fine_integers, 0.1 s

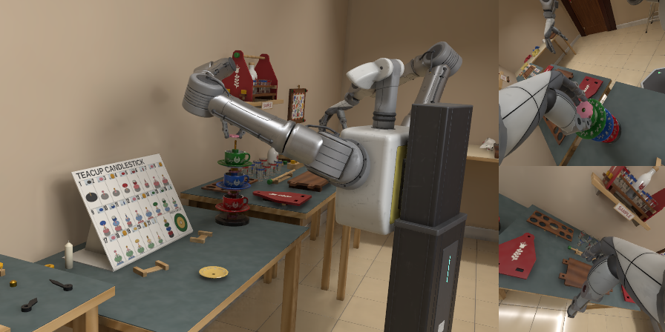R 502 -487 330, 0 0 -100, 100 0 0, 104, tips 9 -10 133, 25 112 135, 7 113 135, -11 113 131. L 619 13 342, -2 1 -100, 25 97 0, 33, tips 14 -26 134, 27 -74 135, 7 -75 135, -11 -46 60. Base. Camera -585 1363 570, 63 -76 -19, -76 -65 5
50246,-48737,33044,-22212,-22188,4,10370,876,-996,13308,2490,11226,13492,654,11270,13534,-1139,11310,13134,61944,1256,34196,-3866,-31011,-84,3294,1447,-2565,13408,2651,-7415,13547,698,-7543,13490,-1069,-4626,6024,0,0,0

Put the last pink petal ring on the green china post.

50260,-48729,33047,-22198,-22180,-16,10370,876,-993,13308,2491,11221,13493,655,11266,13535,-1140,11305,13136,64134,-2294,33848,-3274,-31193,-55,1845,1551,-4373,12980,2490,-6452,13327,668,-6804,13258,-1066,-4604,6051,5,6,-1
